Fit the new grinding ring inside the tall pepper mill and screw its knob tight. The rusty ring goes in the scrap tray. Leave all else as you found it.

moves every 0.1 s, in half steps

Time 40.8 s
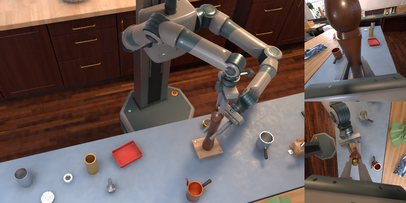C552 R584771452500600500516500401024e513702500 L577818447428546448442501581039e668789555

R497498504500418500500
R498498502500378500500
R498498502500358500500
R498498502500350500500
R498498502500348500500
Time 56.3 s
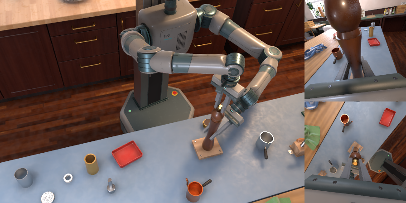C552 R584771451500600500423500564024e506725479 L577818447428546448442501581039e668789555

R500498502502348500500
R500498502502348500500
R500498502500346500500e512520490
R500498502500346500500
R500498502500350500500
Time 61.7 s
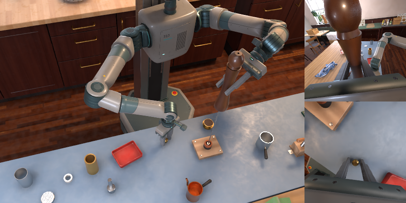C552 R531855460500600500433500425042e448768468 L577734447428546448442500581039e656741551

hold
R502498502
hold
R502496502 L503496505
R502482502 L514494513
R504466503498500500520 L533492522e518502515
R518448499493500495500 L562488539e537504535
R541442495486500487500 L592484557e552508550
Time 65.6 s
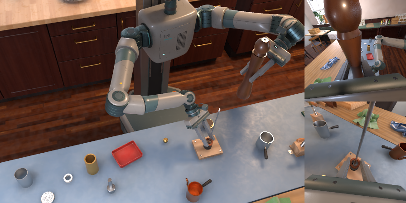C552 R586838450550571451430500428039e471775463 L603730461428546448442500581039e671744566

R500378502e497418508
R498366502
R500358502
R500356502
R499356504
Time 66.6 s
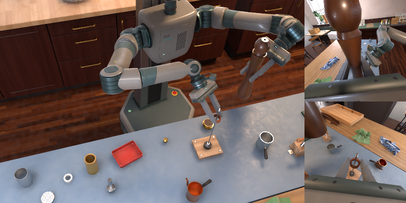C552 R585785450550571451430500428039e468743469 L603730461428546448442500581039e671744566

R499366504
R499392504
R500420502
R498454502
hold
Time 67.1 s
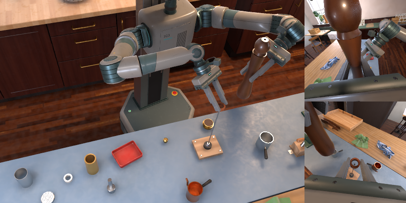C552 R585765450550571451430500428039e469733473 L603730462428546448442500581039e671744567

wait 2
R500496502
hold
R490496500
R474496497500502500500
R447502491500506500500
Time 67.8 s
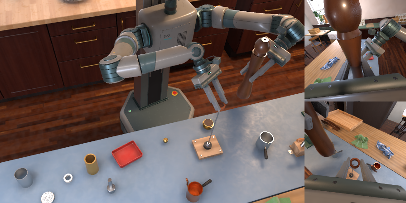C552 R584764450550571451430500428039e468733473 L603730462428546448442500581039e671744567

R415514485502510500500
R392536479502514502500e415528507
R382562477504516503500
R382580475504518503500
R384592478504518503500
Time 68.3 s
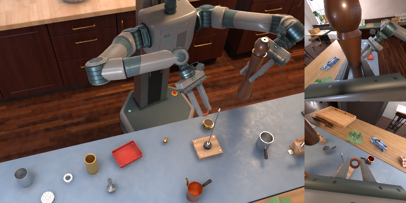C552 R568770446546572448425500434039e452739474 L603730462428546448442500581039e671744566

R386594478502518502500
R386594480502518502500
R383594482500518502500e409564523
R385594486500518500500e408564528
R384596488500518500500e409564535
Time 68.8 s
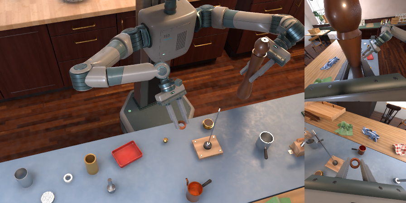C552 R543791441538573443417500445039e433752478 L603730461428546448442500581039e671744566

R384596490500516500500e410566541
R384596492502516502500
R383594496500518502500
R385594498500518502500
R384594500500518500500
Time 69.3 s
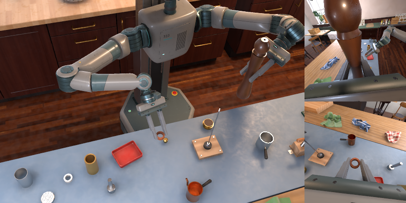C552 R520811438531573439411500455039e414765487 L603730461428546448442500581039e671744566

R386594500500518500500
R384594502498518500500
R386594502498518500500
R384594504498518500500
R390594503498516500500
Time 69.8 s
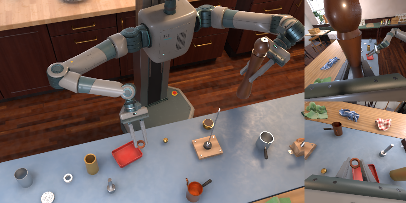C552 R497830438523572435406500466039e399776502 L603730461428546448442500581039e671744566

R398598502498514500500
R420592502498512500500
R451582504
R479564504
R493548505
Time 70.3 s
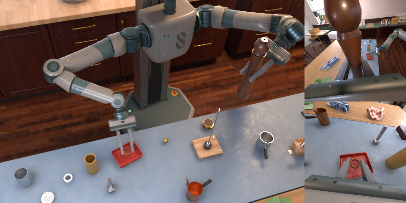C552 R482848437519572433404500473039e392780511 L603730461428546448442500581039e671744566

R499532504500500500514
hold
hold
hold
hold
hold
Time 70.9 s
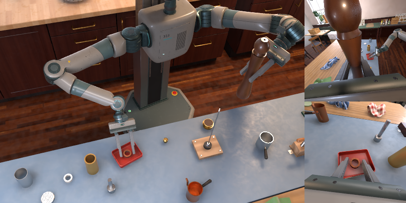C552 R482852438519572433404500473053e392781511 L603730461428546448442500581039e671744566

R502480502
R498462502500502498513
R484440507502510488500
R463430516506524475500
R428434528512544453500e445506604
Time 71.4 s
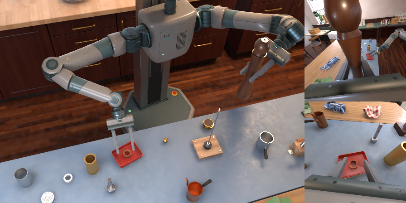C552 R479844439520572433402508480066e390780515 L603730461428546448442500581039e671744566

R400448539520562434500e435518641
R378460546524576419500e434534669
R370468548528582411500
R367470540530586408500
R369470530533588406500e473542652
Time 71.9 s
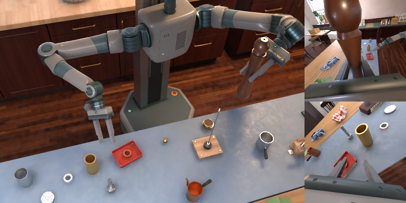C552 R455837446525571434425557534066e377785546 L603730462428546448442500581039e671744566

R370468510535590407500e488540614
R376466490537590405500e496540579
R382466467539590405500e502532535
R388466446541590406500e502520502
R396468423541588408500e504508466
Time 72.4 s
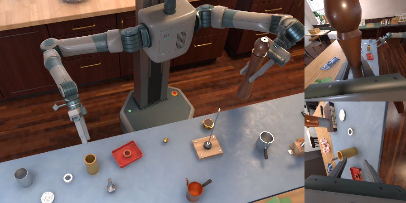C552 R431831441531571437505565576066e376792562 L603730461428546448442500581039e671744566

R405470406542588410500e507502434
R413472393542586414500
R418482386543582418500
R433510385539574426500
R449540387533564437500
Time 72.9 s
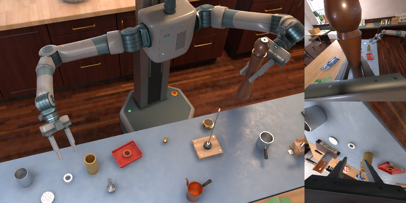C552 R414828420538570439573518566066e378790547 L603730461428546448442500581039e671744566

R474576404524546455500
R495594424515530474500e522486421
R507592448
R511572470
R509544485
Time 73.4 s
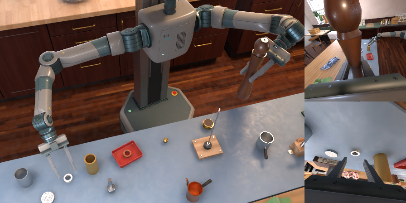C552 R413845406539569439585500553066e381787533 L603730461428546448442500581039e671744566

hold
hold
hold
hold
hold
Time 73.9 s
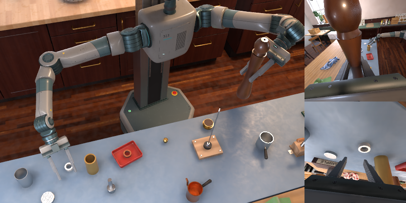C552 R414846406538569439585500553066e382787532 L603730461428546448442500581039e671744566

hold
hold
R500494520500496500500
R499492540500490500500
R495492576500482500500
R495494601500476498500e482532570
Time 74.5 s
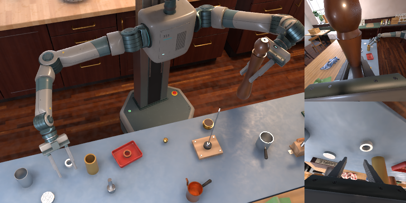C552 R413846410540569440583501556066e381788536 L603730461428546448442500581039e671744566

R495498601500476498500e484532570
R496500582500480498500e490532557
R499500553e495516530
Re498506510
R502498511500496500500
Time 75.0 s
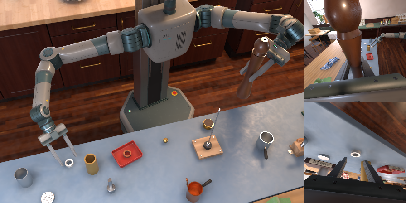C552 R412846425548569445575500566066e378793547 L603730461428546448442500581039e671744566

hold
hold
hold
R500510502
R498522500
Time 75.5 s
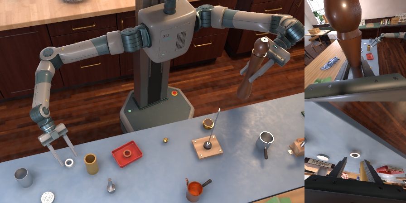C552 R412847425548569446575500566066e378793547 L603730461428546448442500581039e671744566

R498534498
R498538498
R498528500
hold
hold
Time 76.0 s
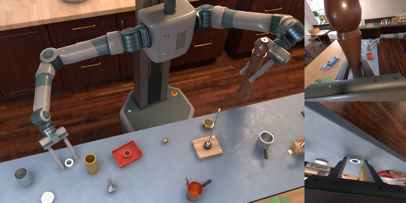C552 R412853424548569446575500567066e378794545 L603730461428546448442500581039e671744566

hold
hold
R500496502500500500463
hold
hold
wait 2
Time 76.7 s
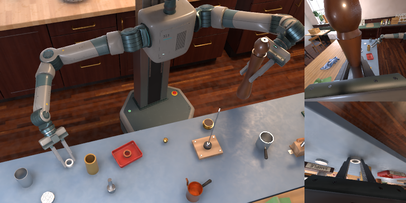C552 R412853424548569446575500567039e378794545 L603730461428546448442500581039e671744566

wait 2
R502480502
R504458501e500498498
R507422497e499488494
R511390496e499484492
R523368494e500480488
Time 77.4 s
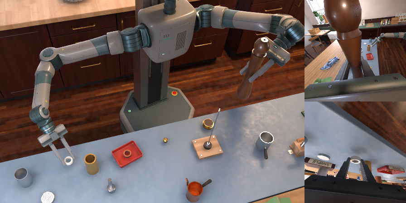C552 R412844424548569446575500566039e378793546 L603730461428546448442500581039e671744566

R538358494500498500500
R560362496500496500500
R579372500502494500500
R603392504502492500500e509478459
R621408507500492500500
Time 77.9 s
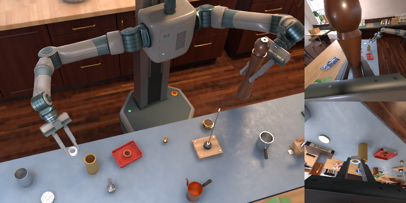C552 R422821423549570447574500568039e379787541 L603730461428546448442500581039e671744566

R634428509500490500500
R642442513500490500500
R646452513500488500500
R648454514500488500500
R648456514500488500500e527474430
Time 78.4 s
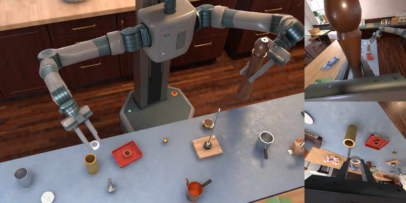C552 R451807424552570451569500573039e381783532 L603730461428546448442500581039e671744566

R649454516500488500500
R647456518500488500500
R647454520500488500500
R647454520500488500500
R646450522500488500500
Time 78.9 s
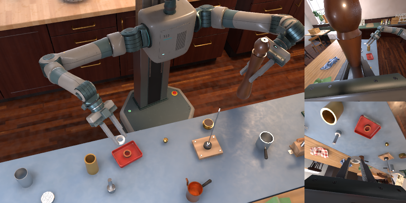C552 R480799427555571456563500578039e388777517 L603730461428546448442500581039e671744566

R646448524500488500500
R644448525500490500500e564452414
R643446527500490500500
R643446527500490498500
R643444531498488498500
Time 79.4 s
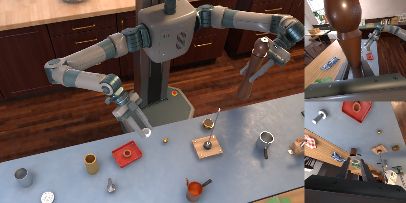C552 R509789431558571460557500582039e401768500 L603730461428546448442500581039e671744566

R642442533498488498500
R640440535498488500500e590440426
R640440537498488500500e595436431
R638438536498488500500
R637438538500490498500
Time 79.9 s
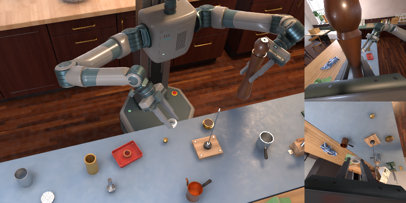C552 R537778438561571465550500587039e418756486 L603730461428546448442500581039e671744566

R637438538500490498500
R637438538498490498500
R639440541498488498500e615442457
R639444541498488498500e618442464
R639458541498488498500
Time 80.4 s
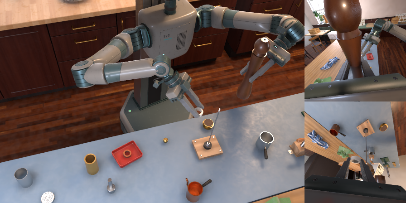C552 R564767445564570469543500590039e440744476 L603730461428546448442500581039e671744566

R635474540498490498500
R612488534498492498500
R583496525498494498500
R548498517
hold
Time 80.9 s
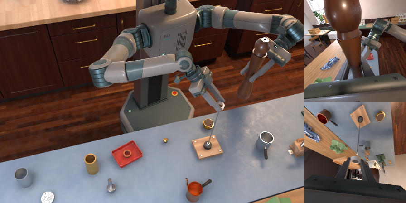C552 R585764450566570472539500592039e458739472 L603730461428546448442500581039e671744566

hold
hold
hold
hold
R498514502
R498532502
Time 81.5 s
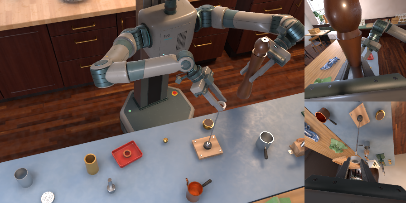C552 R586765451566569473538500592039e459739472 L603730462428546448442500581039e671744567

R498566502
R498594502e488542488
R497618504500498500500
R497630504
R497636504
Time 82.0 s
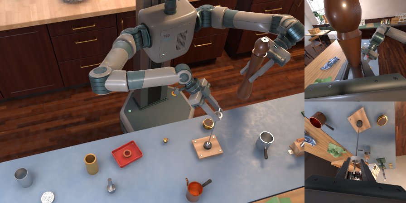C552 R586785451567569473538500593039e456747470 L603730461428546448442500581039e671744566

R497638504e495572483 L497496504
R499638504e499572484 L487498496
R499638504e498572486 L470500487
R499638504e500578486 L438506469
R497640504e502578488 L409510452
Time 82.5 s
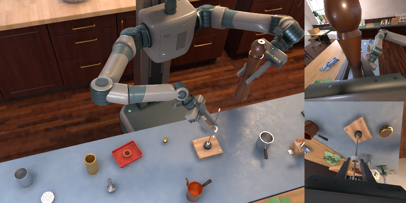C552 R586813451567570473538500593039e456761467 L598731458428546448442500581039e669743564

R498638502e508584489 L389512440
R497636504e510584492 L385512439
R499620504e507576493 L403508449
R499600504e507564497 L429506465
R499572504e504550499 L461500481
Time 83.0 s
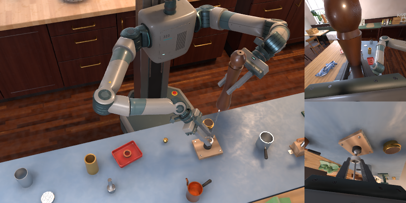C552 R586838451567569473537500593039e456776465 L578734447428546448442500581039e658741553

R499550504e506536499
R501534504e506526499
R501528504498500500521e506520499
hold
R500508502
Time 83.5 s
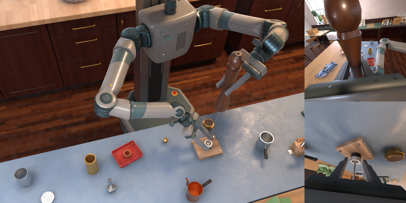C552 R586845451567569473538500593060e457782465 L577734446428546448442500581039e656741551

hold
hold
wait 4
L503496507
hold
hold
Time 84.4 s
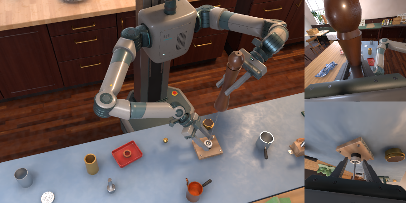C552 R585845451567569473538500593060e457782465 L577734447428546448442500581039e656741551

hold
hold
R491490506 L499514504
R478482512500500500490 L499536504
R450472522499498506500 L501572504e524544502
R422468527500492514500 L502604502e532562504
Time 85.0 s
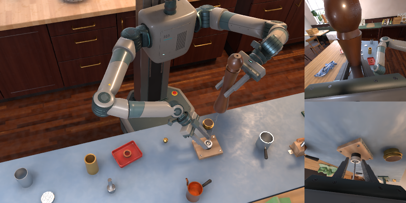C552 R582843452567569473538500593050e454781466 L577738447428546448442500581039e658744552

R396482528496480534500 L502630502e536576504
R378500525495470552500 L499642504e534584504
R370516522496458566500 L501646504e532588506
R366520521499452573500 L501648506e528590505
R364516521505446574500 L501648504e522588504
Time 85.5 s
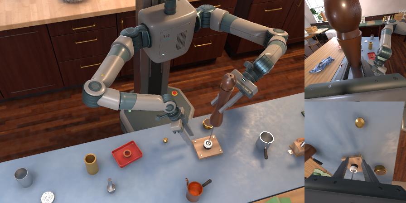C552 R562843456550584480520511597050e445767469 L577763446428546448441501581039e665759553

R364510523510444573500 L499648504e516588501
R370504522512446569500 L499644504e513586504
R381498520514450561500 L499638504e510586502
R406498516514460549500e521482496 L501614506e506572503
R435494513510472534500e519488495 L499584506e502554500
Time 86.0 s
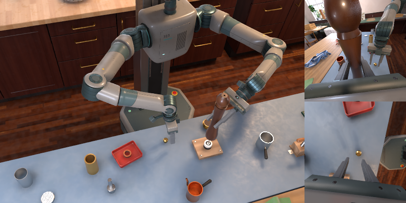C552 R537845459512599496480507598050e447757470 L577792446428546448442500581039e668776555

R462498510506484521500 L499548504e500530500
R481496507504492511500 L499520504
R493498503
hold
hold
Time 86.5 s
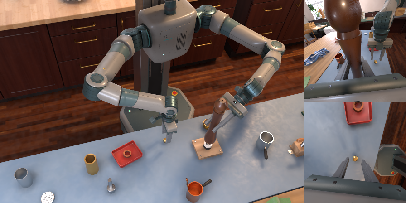C552 R531844460500600501471500596050e448757470 L577801447428546448442500581039e669779555

hold
hold
R500508502 L500506502
R500520502 L500514502
R500536502498500500500 L500526502
R500546502 L502530502
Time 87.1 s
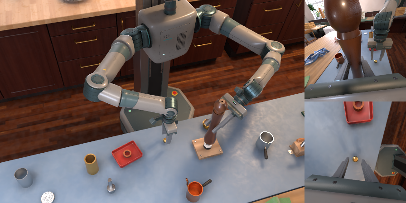C552 R531847460500600501471499596050e449759469 L577803446428546448442500581039e669780555

R500546502 L501534504
R499538504 L501534504
R499524504 L501534504
L499532504
L499522504
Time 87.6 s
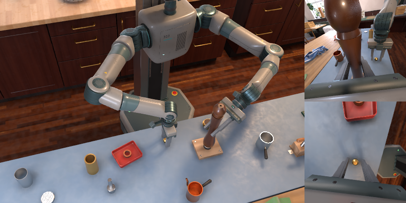C552 R531854460500600500470500596050e449762469 L577811447428546448442500581039e669785555

hold
R500498502
R500498502500500500464
hold
L502496502
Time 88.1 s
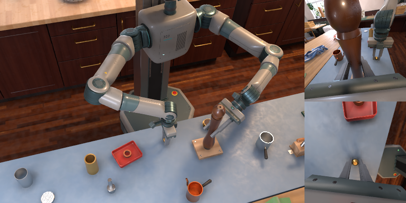C552 R530855460500600500470500596024e449763469 L577812447428546448442500581039e669786555

hold
hold
hold
R502484502e506488499 L499504504
R502464500500496500500 L499510504
R512432500500482500500 L501518504
